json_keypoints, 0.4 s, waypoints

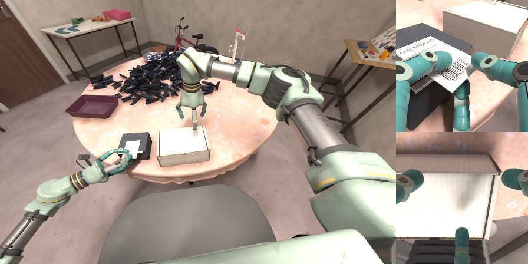R 562 -51 148, 0 0 -100, -48 -88 0, 88, tips 0 -51 146, 46 26 147, -44 26 146. L 451 230 77, 53 -84 -8, -65 -47 59, 24, tips 0 20 147, 18 -10 146, -17 -10 146. Base. Head -8 48. Camera 103 -9 578, 66 -9 -75, -14 -99 0
{"right": {"points": [562.2, -51.3, 267.5, 587.8, -3.9, 147.5, 536.3, -98.4, 147.5], "thumb": [0.0, -51.3, 146.5], "index": [45.7, 26.4, 146.7], "middle": [-44.5, 25.7, 146.4]}, "left": {"points": [386.9, 330.9, 87.5, 436.1, 219.3, 90.5, 464.9, 239.9, 64.4], "thumb": [0.0, 19.6, 146.6], "index": [17.8, -10.1, 146.4], "middle": [-17.2, -10.2, 146.4]}, "base": [0.0, 0.0, 0.000], "head": [-0.139, 0.839]}

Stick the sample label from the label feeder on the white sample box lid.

{"right": {"points": [562.2, -51.3, 267.5, 580.1, -18.3, 147.5, 544.1, -84.1, 147.5], "thumb": [0.0, -35.1, 146.4], "index": [30.2, 17.2, 146.7], "middle": [-28.6, 16.4, 146.4]}, "left": {"points": [386.9, 330.9, 87.6, 440.3, 222.4, 86.7, 460.6, 236.9, 68.3], "thumb": [0.0, 12.2, 146.6], "index": [12.8, -7.6, 146.4], "middle": [-11.1, -6.0, 146.7]}, "base": [-0.1, 0.2, 0.000]}
